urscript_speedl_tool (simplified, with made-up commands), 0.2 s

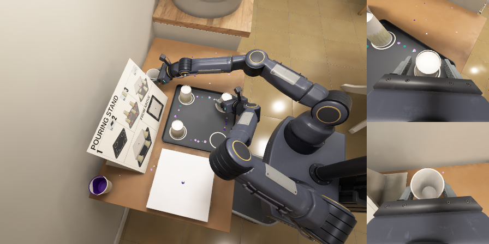R -156 781 629, -80 57 18, 22 0 98, 63. L 232 777 487, -26 65 72, 94 1 33, 84. Base. Camera 838, 2 91 41, 100 -2 0

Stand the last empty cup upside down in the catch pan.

right: speedl(in_tool([0.080, -0.001, -0.057, 0.00, -0.08, 0.15]), a=5)
right: rq_move(116)
left: speedl(in_tool([0.000, 0.000, 0.000, 0.00, 0.00, 0.00]), a=5)
left: rq_move(60)
set_base([0.000, 0.000, 0.00])
